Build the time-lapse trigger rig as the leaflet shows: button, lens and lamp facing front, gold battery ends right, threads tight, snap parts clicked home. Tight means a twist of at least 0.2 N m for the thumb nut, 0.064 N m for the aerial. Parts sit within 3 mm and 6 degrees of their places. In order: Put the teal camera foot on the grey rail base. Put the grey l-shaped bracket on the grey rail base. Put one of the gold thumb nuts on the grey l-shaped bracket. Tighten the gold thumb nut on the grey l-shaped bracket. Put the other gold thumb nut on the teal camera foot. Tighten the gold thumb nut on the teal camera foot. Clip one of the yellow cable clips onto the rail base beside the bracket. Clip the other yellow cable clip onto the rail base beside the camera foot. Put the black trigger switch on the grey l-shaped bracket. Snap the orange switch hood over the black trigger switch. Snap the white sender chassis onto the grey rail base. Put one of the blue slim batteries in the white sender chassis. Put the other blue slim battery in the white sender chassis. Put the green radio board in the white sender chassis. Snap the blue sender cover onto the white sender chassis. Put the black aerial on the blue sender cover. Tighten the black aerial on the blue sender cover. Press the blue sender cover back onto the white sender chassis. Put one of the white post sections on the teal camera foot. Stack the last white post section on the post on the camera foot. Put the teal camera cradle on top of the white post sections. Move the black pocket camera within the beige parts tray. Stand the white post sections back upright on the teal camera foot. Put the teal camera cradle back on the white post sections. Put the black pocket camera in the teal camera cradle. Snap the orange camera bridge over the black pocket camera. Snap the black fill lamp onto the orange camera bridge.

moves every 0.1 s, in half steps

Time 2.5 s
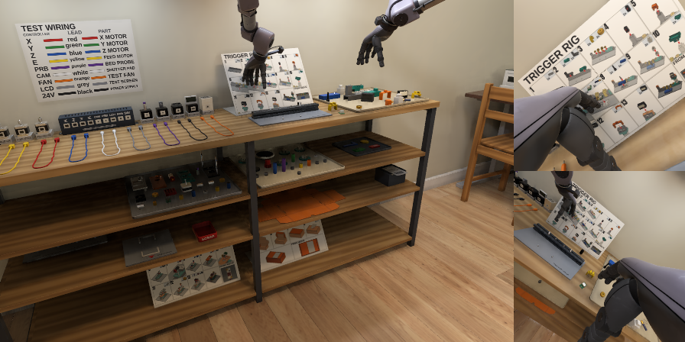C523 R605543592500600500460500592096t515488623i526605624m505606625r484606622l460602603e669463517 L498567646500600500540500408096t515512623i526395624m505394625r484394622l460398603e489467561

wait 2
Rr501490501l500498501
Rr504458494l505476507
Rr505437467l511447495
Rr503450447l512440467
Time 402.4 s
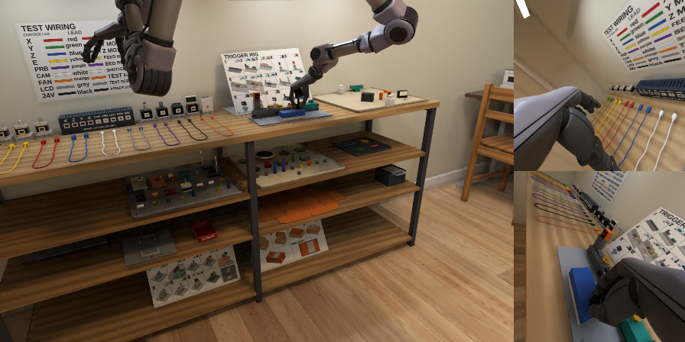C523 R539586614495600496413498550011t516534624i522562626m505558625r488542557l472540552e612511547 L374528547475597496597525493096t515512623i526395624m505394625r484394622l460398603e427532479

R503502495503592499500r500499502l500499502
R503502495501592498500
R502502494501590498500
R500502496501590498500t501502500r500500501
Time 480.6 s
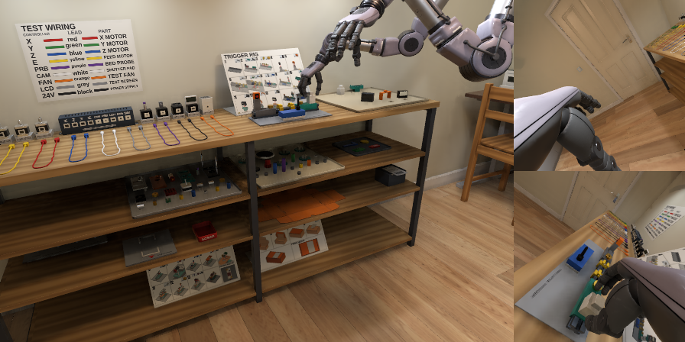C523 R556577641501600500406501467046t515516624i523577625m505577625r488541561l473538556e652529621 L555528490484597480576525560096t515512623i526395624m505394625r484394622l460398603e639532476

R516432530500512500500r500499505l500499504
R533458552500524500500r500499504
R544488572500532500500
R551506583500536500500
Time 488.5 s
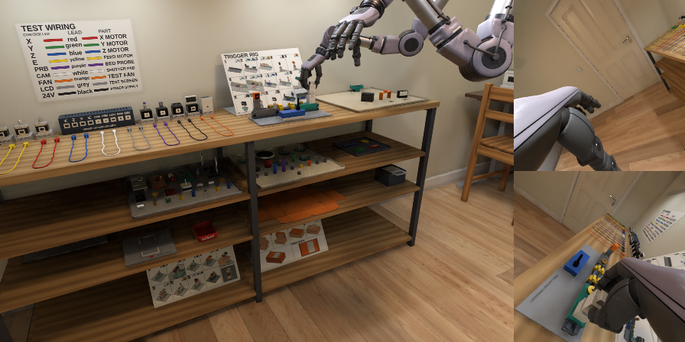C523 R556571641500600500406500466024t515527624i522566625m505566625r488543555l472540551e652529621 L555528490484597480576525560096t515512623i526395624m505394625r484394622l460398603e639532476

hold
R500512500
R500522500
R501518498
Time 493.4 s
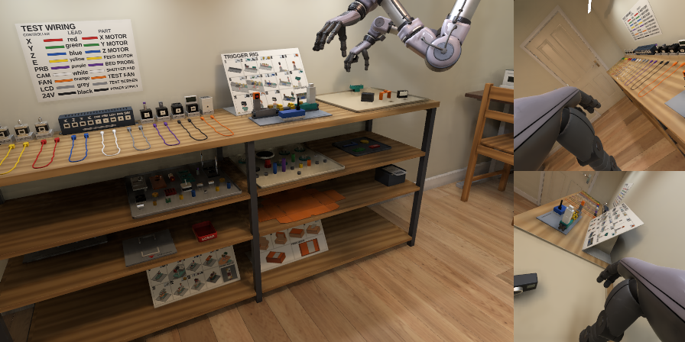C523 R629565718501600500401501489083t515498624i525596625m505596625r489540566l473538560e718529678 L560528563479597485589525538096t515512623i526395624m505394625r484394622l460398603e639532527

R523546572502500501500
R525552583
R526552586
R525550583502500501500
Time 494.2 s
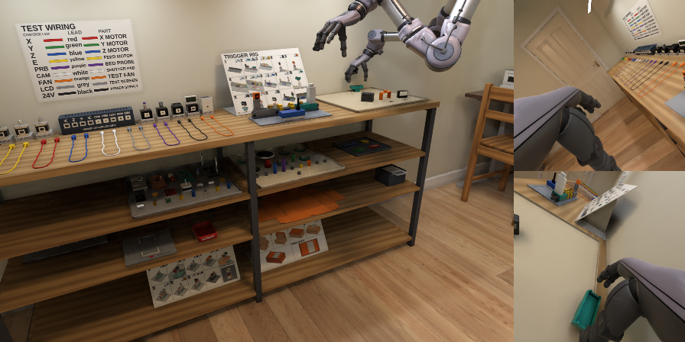C523 R637583746500600501401500488083t515498624i525596625m505596625r489540566l473538560e713520692 L560528563479597485589525538096t515512623i526395624m505394625r484394622l460398603e639532527

hold
hold
hold
R497516498499502502500
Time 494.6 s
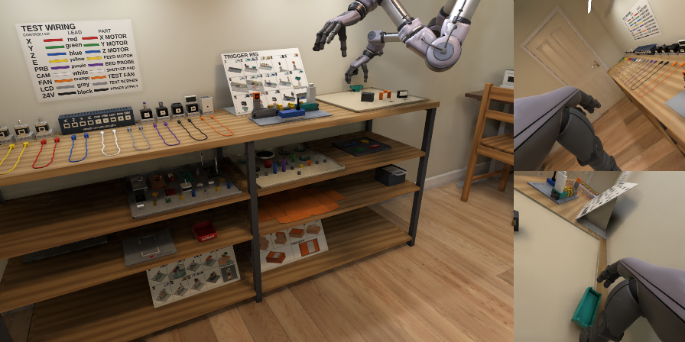C523 R638585747500600501401500489083t515498624i525596625m505596625r489540566l473538560e713520692 L560528563479597485589525538096t515512623i526395624m505394625r484394622l460398603e639532527

R495532497497504501500
R498536496
R498530499
R500518500
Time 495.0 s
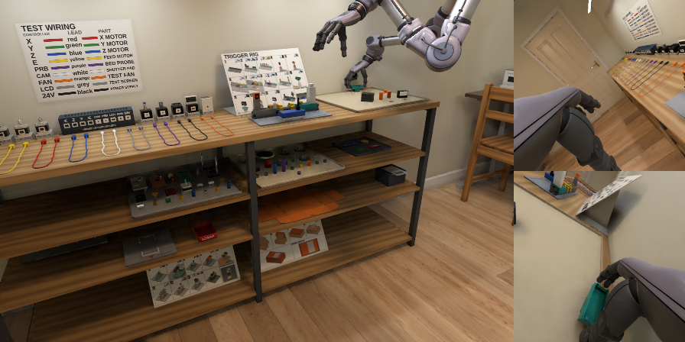C523 R637592746500600500400500490083t515498624i525596625m505596625r489540566l473538560e709520691 L560528563479597485589525538096t515512623i526395624m505394625r484394622l460398603e639532527

hold
hold
hold
R500500500500498500500t500505500i500497500m500497500
R500500500500496500500t500509500i499493500m500493500
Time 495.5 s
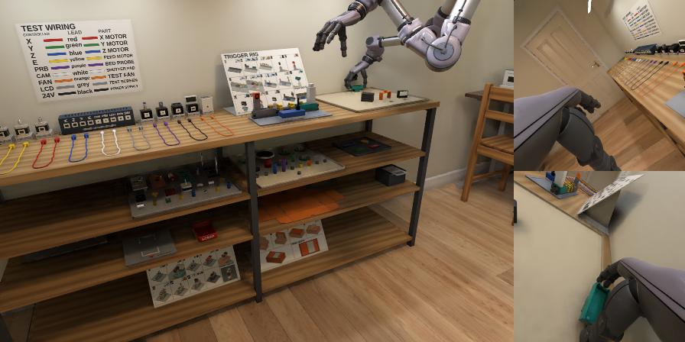C523 R637592746500600500401500489079t515501624i525594625m505594625r489540566l473538560e708520691 L560528563479597485589525538096t515512623i526395624m505394625r484394622l460398603e639532527

R500500500500496500500t500511500i499491500m500490500
Rt500511500i499490500m500489500
Rt500505500i499490500m500490500
Rt501505500i500499500m500498499
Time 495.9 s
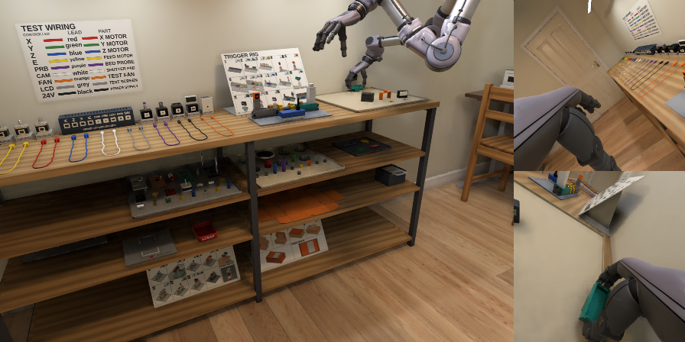C523 R637592746500600500401500488063t514506624i524585626m505585626r489540566l473538560e708520691 L560528563479597485589525538096t515512623i526395624m505394625r484394622l460398603e639532527

Rt501519499i500495500m500494499r500500498l500500498
R500496500t502532496i499490500m500489498r500500497
R500480500t502534494i499485499m500485497l500500497
R498462496i499482499m500483497r500500497
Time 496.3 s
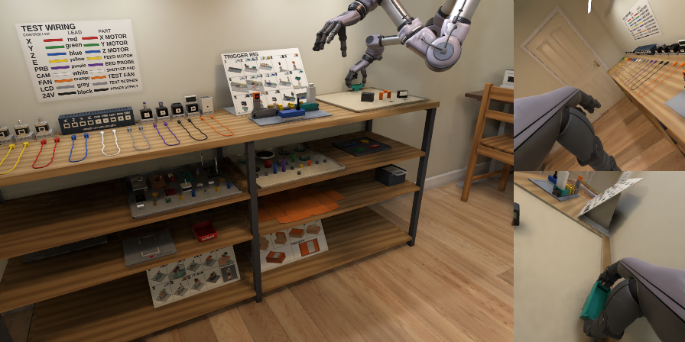C523 R637589746500600500401500488061t514511624i524586626m505587625r489540563l473538557e709520691 L560528563479597485589525538096t515512623i526395624m505394625r484394622l460398603e639532527

R488454478i499482498m500482496r500500497l500500498
R479452455500502500500l500500498
R467448433r500501497l500500498
R462446423498502499500
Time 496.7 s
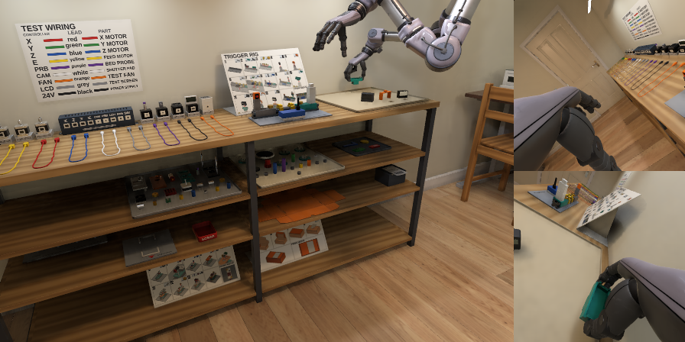C523 R633580738500600501401500489061t514510624i524585625m505586625r489540560l473538555e715524687 L560528563479597485589525538096t515512623i526395624m505394625r484394622l460398603e639532527

R459444416497504501500t504533493m500484497r500501497l500501498
R460446419
R461446417500502500500
R458444418500502500500i499484499r500501499l500501498
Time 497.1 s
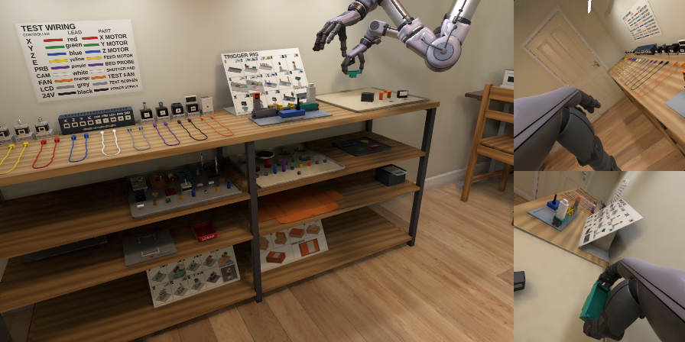C523 R623566718500600500400500492061t514510624i524586625m505586625r488541557l473539553e713529677 L560528563479597485589525538096t515512623i526395624m505394625r484394622l460398603e639532527

R458446421500502500500
R461450427498502499500
R472462444498502499500
R482474462
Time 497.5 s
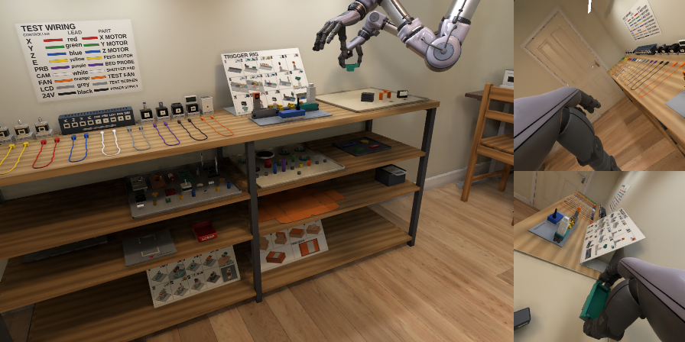C523 R616557704500600500400500494061t515510624i524586626m505586625r488542556l472540551e704533665 L560528563479597485589525538096t515512623i526395624m505394625r484394622l460398603e639532527

R491488480
hold
hold
hold
B499504503
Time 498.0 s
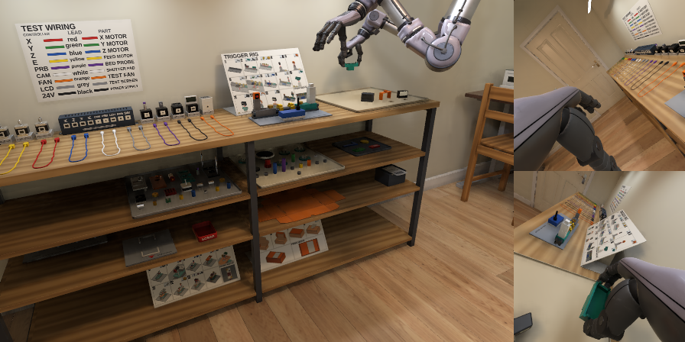C523 R615556702500600500400500493061t515510624i524586626m505586625r488542556l472540551e702533663 L560528563479597485589525538096t515512623i526395624m505394625r484394622l460398603e639532527

B496514511
B491527523
B486540534
B482549543
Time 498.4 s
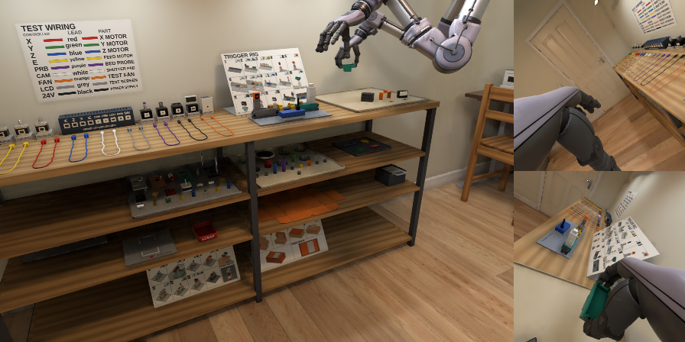C523 R607556687500600500401500487061t515510624i524586626m505586625r488542556l472540551e695533652 L560528545480597484587525543096t515512623i526395624m505394625r484394622l460398603e641532513

B479556548
R499500497 B478557549
B480553546
B482547541
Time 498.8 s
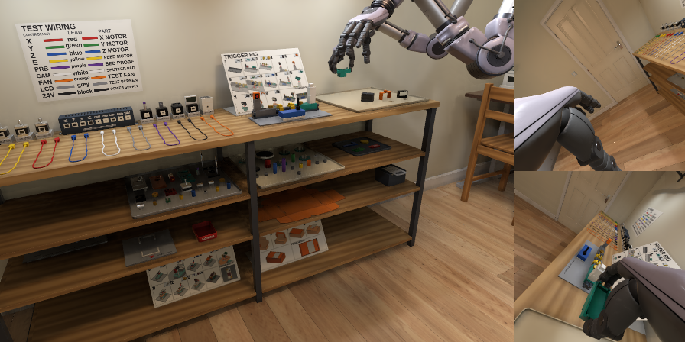C523 R591556646500600500404500473061t515510624i524586626m505586625r488542556l472540551e684533625 L566528499483597481580525555096t515512623i526395624m505394625r484394622l460398603e649532479

B487536532
B491524522
hold
hold
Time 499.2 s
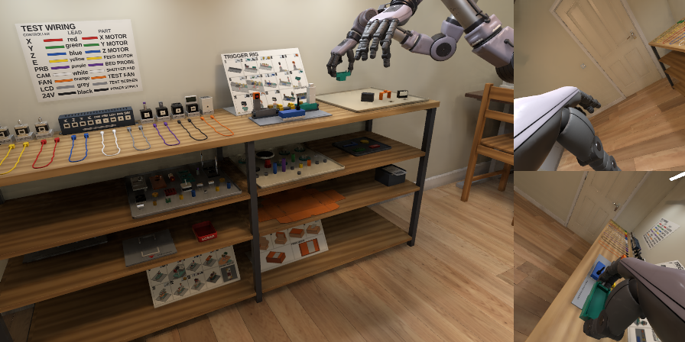C523 R586556626500600500406500467061t515510624i524586626m505586625r488542556l472540551e680533611 L571528477484597480576525561096t515512623i526395624m505394625r484394622l460398603e655532464

hold
hold
hold
hold
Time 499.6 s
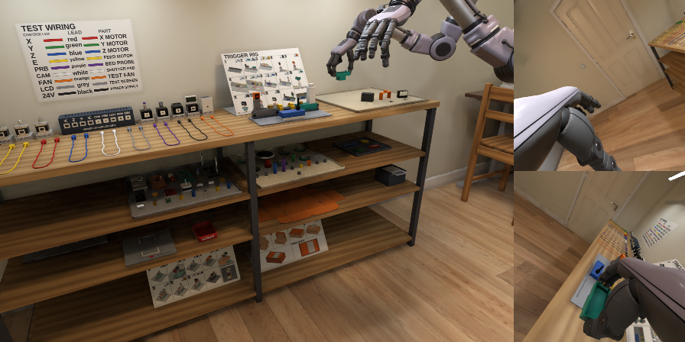C523 R586556627500600500406500467061t515510624i524586626m505586625r488542556l472540551e680533612 L570528479484597480576525560096t515512623i526395624m505394625r484394622l460398603e655532465

hold
R484500506
R466500516
R443498525
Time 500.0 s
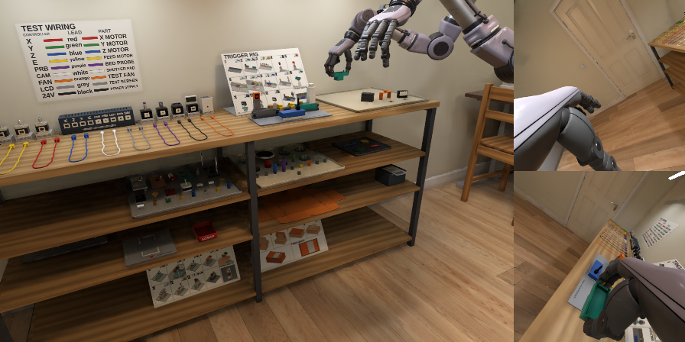C523 R583556629500600500406500467061t515510624i524586626m505586625r488542556l472540551e676532613 L570528479484597480576525560096t515512623i526395624m505394625r484394622l460398603e655532465

R432500532
R419500536
R416498538
R419498536502502501500
